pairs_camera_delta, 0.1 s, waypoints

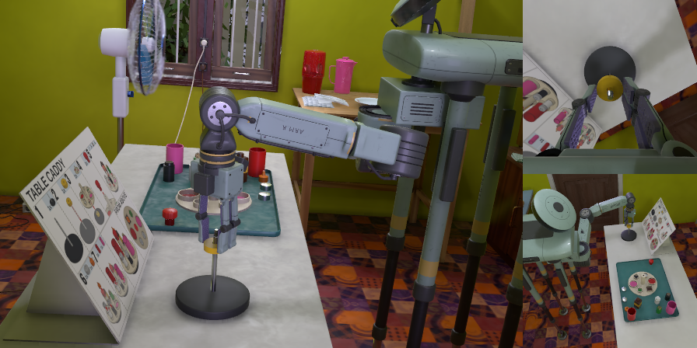R -86 117 1102, -5 94 34, 83 23 -51, 42. Base. Camera 1401, 7 -95 -31

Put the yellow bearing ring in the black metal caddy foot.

position x=-3 y=+18 z=+4 rotation rx=+4.0 ry=+1.0 rz=-2.1 grip=-9 | base forward=+0 left=+0 turn_left=+0.0
